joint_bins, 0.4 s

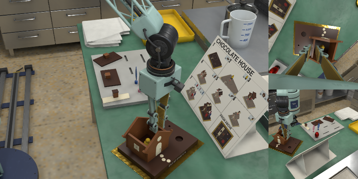R joints 30 49 88 0 43 28, 785 -439 102, 0 0 -100, -85 -52 0, 23. Torso joints 149. Camera 512 -1253 909, 18 78 -61, 97 -23 0

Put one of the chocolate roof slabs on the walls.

121 113 135 126 139 119 39 128
